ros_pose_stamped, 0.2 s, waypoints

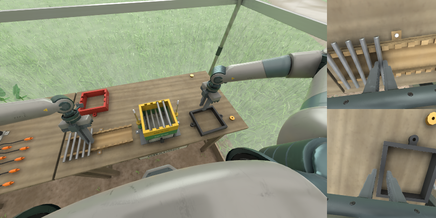R 478 -385 57, 0 -1 -100, -100 -5 0, 28. L 432 344 27, -35 0 -94, 0 -100 0, 11. Base. Camera 125 -18 656, 55 -14 -82, -25 -97 0
right_pose: {position: {x: 0.4781, y: -0.3852, z: 0.0571}, orientation: {x: 0.725, y: -0.689, z: 0.002, w: 0.002}}
right_gripper: {position: 0.0278}
left_pose: {position: {x: 0.4317, y: 0.3439, z: 0.0270}, orientation: {x: 0.984, y: 0.002, z: -0.176, w: 0.001}}
left_gripper: {position: 0.0106}
base: {forward: 0.0000, left: 0.0000, turn_left: 0.000}

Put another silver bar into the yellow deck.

right_pose: {position: {x: 0.4782, y: -0.3854, z: 0.0570}, orientation: {x: 0.725, y: -0.689, z: 0.002, w: 0.002}}
left_pose: {position: {x: 0.4323, y: 0.3342, z: 0.0651}, orientation: {x: 0.984, y: 0.002, z: -0.176, w: 0.000}}
left_gripper: {position: 0.0000}
base: {forward: 0.0000, left: -0.0001, turn_left: 0.000}
